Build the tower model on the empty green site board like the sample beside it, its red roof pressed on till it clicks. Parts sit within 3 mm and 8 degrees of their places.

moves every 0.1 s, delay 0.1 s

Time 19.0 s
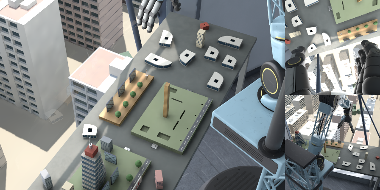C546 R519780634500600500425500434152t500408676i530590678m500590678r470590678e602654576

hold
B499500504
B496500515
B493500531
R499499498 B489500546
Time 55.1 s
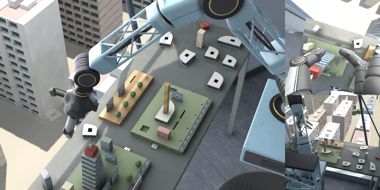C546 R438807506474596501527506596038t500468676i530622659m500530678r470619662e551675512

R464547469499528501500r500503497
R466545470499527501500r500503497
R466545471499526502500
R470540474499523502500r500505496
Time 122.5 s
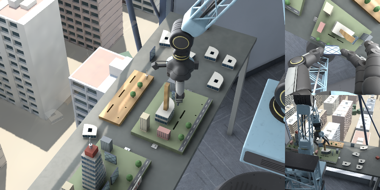C546 R534815554500600503512497599045t500464676i530598676m500532677r470595676e598651537

R500556500501531500500
R500555499501524501500
R500552500500515501500
R501540501500506501500
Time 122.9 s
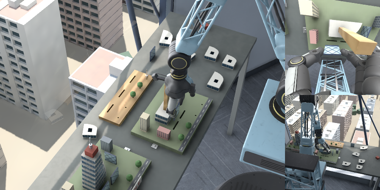C546 R534835554501600503543497590045t500464676i530598676m500532677r470595676e581658542

R501525501
R501511499501500501500
hold
hold
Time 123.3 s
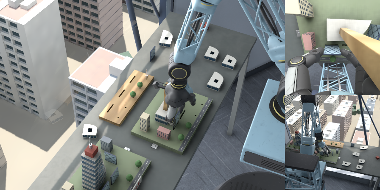C546 R535844554501600503546497589045t500464676i530598676m500532677r470595676e568665544

hold
hold
R500501500
R500502501499500500500
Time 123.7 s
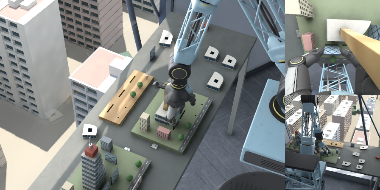C546 R534844554501600503546497589045t500464676i530598676m500532677r470595676e568665543

R500505501
R500506501
R500506500
R500503499
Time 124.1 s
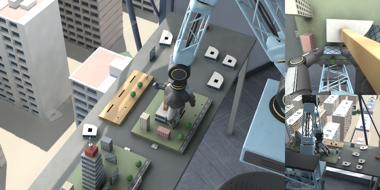C546 R534846555501600502546498589045t500464676i530598676m500532677r470595676e567666545

R501502500
hold
hold
hold
R500501500
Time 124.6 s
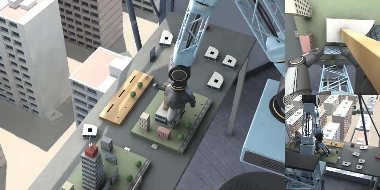C546 R535847555501600502546498589045t500464676i530598676m500532677r470595676e566667545

R500503500t500506499m500492499
R500504500t500502500m500497500
R499504500t500499500m500500499
Rm500500499
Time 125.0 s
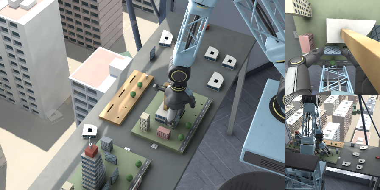C546 R535848554501600502546498589046t500464676i530598676m500533678r470595676e565668545

R500501500t500499500m500501500
Rt500499500
Rt500497500m500503500
Rt500494500i500509495m500506500r500510495
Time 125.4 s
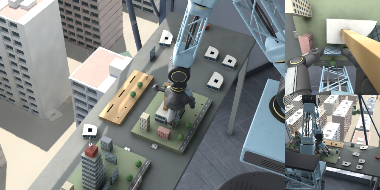C546 R534849554501600502546498589049t500462676i530598676m500535678r470595676e564668545

Ri500516491r500517491
Rt500497500i500516490r500519489
R500499500i500512491r500515489
R500495500t500499500i500506495r500511492
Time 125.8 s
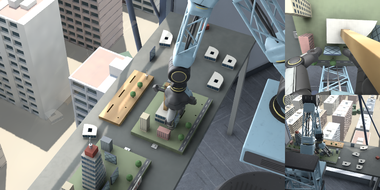C546 R534849554501600502546498589059t500458676i530613667m500540678r470613667e564668545

R500488500i500507495r500510492
R500472500
R500458500
R500447500i500506494r500501499e555470492
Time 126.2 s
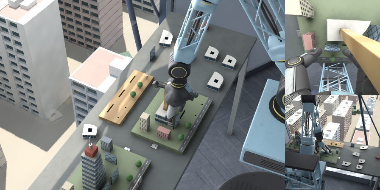C546 R534841554501600503546497589060t500457676i530618663m500540678r470624658e569664544

R500444502499501500500i500506494
R497443512499506498500
R495442522498513496500t500502500m500499500
R491443538496522493500t500505500m500495500
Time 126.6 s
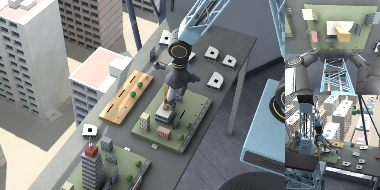C546 R534818557502600502551497586060t500457676i530624657m500540678r470623659e592653539

R489444551495528492500t500508500m500492500r500502498
R487450559493532491500t500511500m500490500
R488458560493533492500t500512500m500489500
R488475561492533492500t500512500m500489500
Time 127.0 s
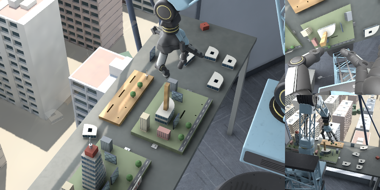C546 R529794580511599490583496556040t500467676i530624657m500530678r470622659e598652542

R489490561491533493500t500504500m500497500
R489499561490533495500t500503499i500499502m500495499r500501499
R490502561491533496500t500501500i500501500m500499500r500503497e477524546
R491507561490533498500t500504500m500496500r500503497
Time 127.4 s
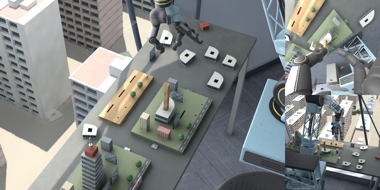C546 R525791600511596474598494519028t500473675i530625657m500524677r470622660e590657554

R491516560490533499500m500497501
R492531560490532500500t500504500
R492545558491530501500i500499501m500496499r500503498
R492554557494522502500t500501500m500499500r500503497
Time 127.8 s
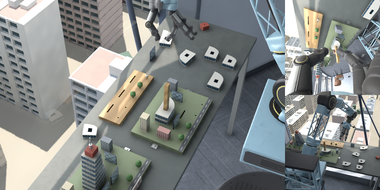C546 R521799624498591459596491475021t500477675i530625656m500521678r470621660e581669574

R491555554497514502500m500498499
R491553551499507501500m500501500r500502498
R491553550500503501500t500501500m500498500r500501499
R491552549t500504499i500498502m500494498r500496503e488554542
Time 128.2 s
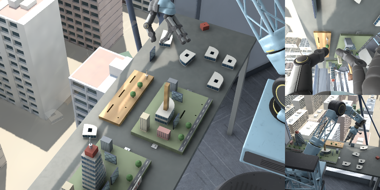C546 R517820646489588454591490459019t500477675i530625657m500520677r470624657e573689595

R491550547t500507498i500493506m500489497r500493506e491555539
R492543541t500500501i500501499m500502501r500501499
R494531529r500504497
R497517515i500504496
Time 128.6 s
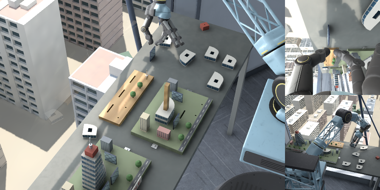C546 R514839664489588454591490459011t500480675i530622659m500515677r470621660e569711611

R499507505
Rt500499500
hold
hold
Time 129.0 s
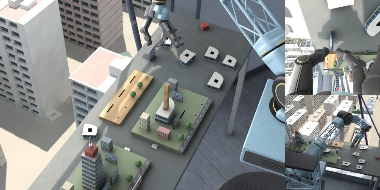C546 R513842666488589455591491459018t500478676i530624657m500519678r470625657e568717613

hold
hold
hold
hold
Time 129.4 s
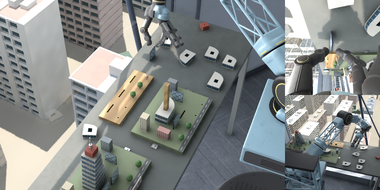C546 R513842666488589455591491459018t500478676i530625657m500519678r470625657e568716613

hold
hold
hold
R500500499
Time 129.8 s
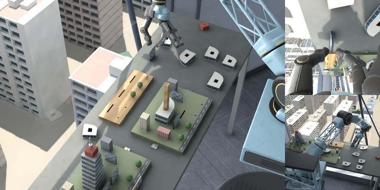C546 R513842666488589455591491459018t500478676i530625657m500519678r470625657e568716613

R501501498500501500500
R501506498
R501511499
R500517500
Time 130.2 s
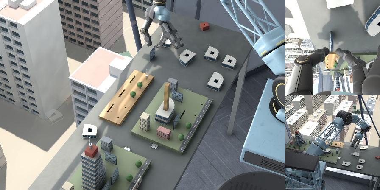C546 R513843666488589455590491458018t500478676i530625657m500519678r470625657e568716613

R500519500t500502500m500498500
R500515499t500505500m500495500
R500509500t500505500
R500503500t500505500m500495500
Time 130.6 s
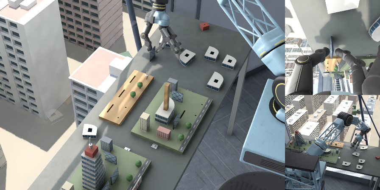C546 R513849666488588455590491458013t500481676i530625657m500517678r470625657e567720615

Rt500505500m500495500
Rt500505500m500495500
Rt500505500m500495500
Rt500501500m500499500
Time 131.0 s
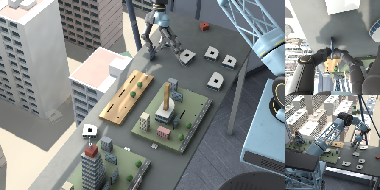C546 R513850666488589455590491458003t500486676i530625657m500512678r470625657e567721615

Rt500503498i500499502m500495497r500499501
Rt500505497i500494505m500490495r500496504
Rt500508496i500493506m500488494r500491507
R500498500t500507497i500490509m500489495r500491507
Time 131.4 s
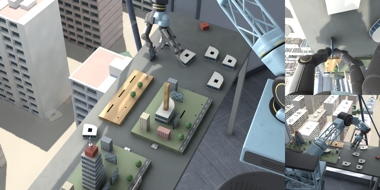C546 R513850666488589455590491458001t500487676i530620661m500511678r470623659e567721615

R500493500i500493505r500492506
R501483497i500495504r500492506
R503467491i500494504r500492505
R506455480i500494504m500489496r500492505
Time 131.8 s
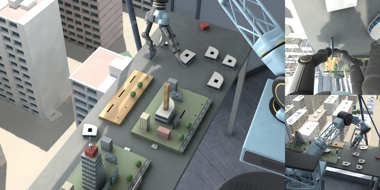C546 R514846665488589455590491458000t500487675i530611668m500510677r470612667e567719614

R510450467r500492505e506448469
R513455457i500497502r500492505
R515465451i500498501r500492504
R517478448
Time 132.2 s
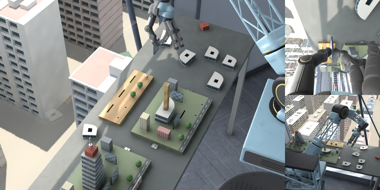C546 R518827651487589456590492457000t500487675i530605672m500510678r470602673e570699603

R518490447
R518497446i500498501r500496501
R518500446
R517500447i500497501
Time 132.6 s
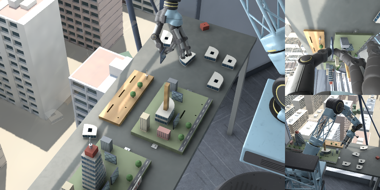C546 R525823630487589456590492457000t500487675i530603673m500510678r470595676e575683590

R517499447
R517499447i500497501
R517499447i500496502
R517500447i500495502
